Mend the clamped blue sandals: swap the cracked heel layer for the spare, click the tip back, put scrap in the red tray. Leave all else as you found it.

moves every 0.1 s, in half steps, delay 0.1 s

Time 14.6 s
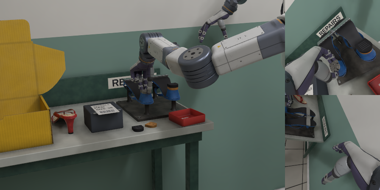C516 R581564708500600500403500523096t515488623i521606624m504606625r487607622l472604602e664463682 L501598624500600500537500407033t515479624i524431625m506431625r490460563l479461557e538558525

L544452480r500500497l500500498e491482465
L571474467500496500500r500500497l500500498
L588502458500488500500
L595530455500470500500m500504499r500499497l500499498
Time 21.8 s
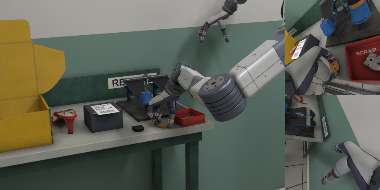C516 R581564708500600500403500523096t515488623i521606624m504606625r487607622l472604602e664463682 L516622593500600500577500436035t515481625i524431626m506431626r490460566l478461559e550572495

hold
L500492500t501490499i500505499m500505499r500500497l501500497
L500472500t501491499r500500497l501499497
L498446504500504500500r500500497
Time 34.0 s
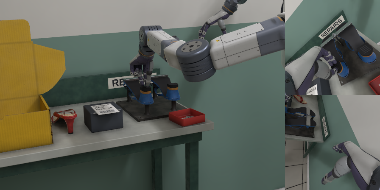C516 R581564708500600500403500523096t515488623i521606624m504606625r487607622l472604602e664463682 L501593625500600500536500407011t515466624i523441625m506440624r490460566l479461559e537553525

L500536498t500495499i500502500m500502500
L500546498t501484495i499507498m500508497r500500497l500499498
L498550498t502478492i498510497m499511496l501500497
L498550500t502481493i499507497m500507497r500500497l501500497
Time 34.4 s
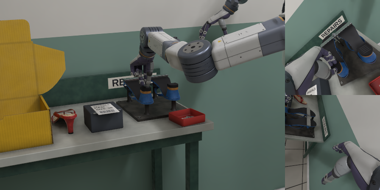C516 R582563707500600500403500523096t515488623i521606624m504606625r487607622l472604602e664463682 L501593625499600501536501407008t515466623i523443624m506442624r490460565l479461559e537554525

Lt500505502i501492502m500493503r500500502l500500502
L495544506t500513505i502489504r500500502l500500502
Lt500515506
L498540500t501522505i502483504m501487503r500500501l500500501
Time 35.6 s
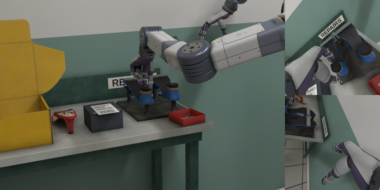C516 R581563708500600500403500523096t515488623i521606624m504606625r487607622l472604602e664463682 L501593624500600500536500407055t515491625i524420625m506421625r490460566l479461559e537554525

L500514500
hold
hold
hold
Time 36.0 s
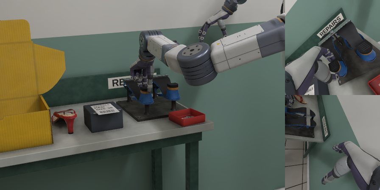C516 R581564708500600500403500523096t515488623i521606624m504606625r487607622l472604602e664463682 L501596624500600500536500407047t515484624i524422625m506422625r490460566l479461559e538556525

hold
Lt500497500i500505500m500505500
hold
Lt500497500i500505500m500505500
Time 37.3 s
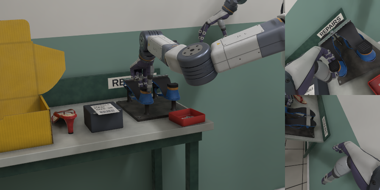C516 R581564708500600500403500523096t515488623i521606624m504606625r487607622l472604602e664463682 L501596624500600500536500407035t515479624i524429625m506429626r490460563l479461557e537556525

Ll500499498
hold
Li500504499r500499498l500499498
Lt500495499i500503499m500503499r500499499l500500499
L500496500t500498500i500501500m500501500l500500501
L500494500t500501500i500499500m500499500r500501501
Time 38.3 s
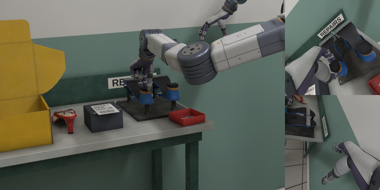C516 R581564708500600500403500523096t515488623i521606624m504606625r487607622l472604602e664463682 L501595624500600500536500407044t515484624i524425626m507425626r491460560l478460555e537555525

L505438484t500517500m500481499
L513424467r499500503l500501503
L521418450
L524424436r500500502
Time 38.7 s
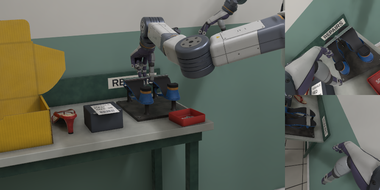C516 R581564708500600500403500523096t515488623i521606624m504606625r487607622l472604602e664463682 L502582620500600500536500407085t515503625i524404626m507403625r490460565l479461559e535550522

L524438434r500500501
L522454442
L518476458
L513492473
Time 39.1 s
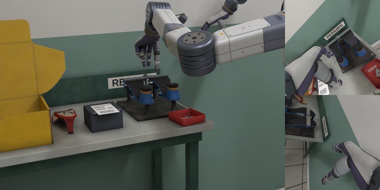C516 R581564708500600500403500523096t515488623i521606624m504606625r487607622l472604602e664463682 L507571608500600500536500407085t515504625i524404626m507403625r490460566l478461559e535546510

L507502487
hold
hold
hold
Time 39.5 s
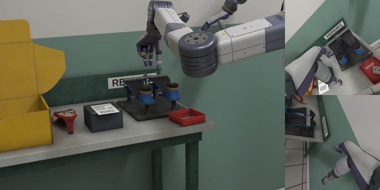C516 R581564708500600500403500523096t515488623i521606624m504606625r487607622l472604602e664463682 L508571606500600500536500407085t515504625i524404626m507403625r490460566l478461559e535546506

hold
hold
hold
hold
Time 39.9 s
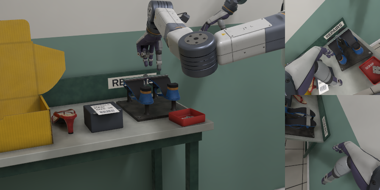C516 R581564708500600500403500523096t515488623i521606624m504606625r487607622l472604602e664463682 L508571606500600500536500407085t515504625i524404626m507403625r490460566l478461559e535546506

hold
hold
hold
hold
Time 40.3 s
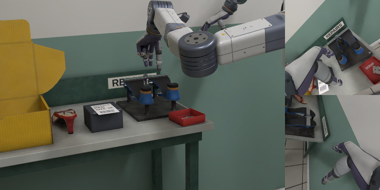C516 R581564708500600500403500523096t515488623i521606624m504606625r487607622l472604602e664463682 L508571606500600500536500407085t515504625i524404626m507403625r490460566l478461559e535546506

done
